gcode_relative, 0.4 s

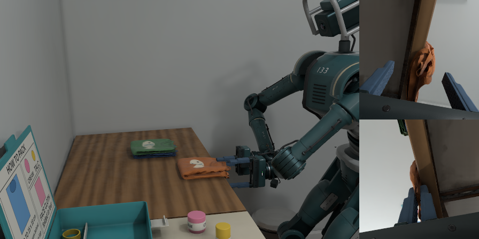R 456 -114 6, 99 14 3, 2 2 -100, 7. L 417 -3 -3, 99 14 0, 0 -1 100, 83. Base. Camera 610 1450 579, 0 -97 -24, -100 1 -3

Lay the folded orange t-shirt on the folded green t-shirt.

T1 G91 G1 X0.0 Y0.0 Z0.0 A0.0 B0.0 C0.0 S6.8
T2 G91 G1 X7.5 Y1.6 Z2.2
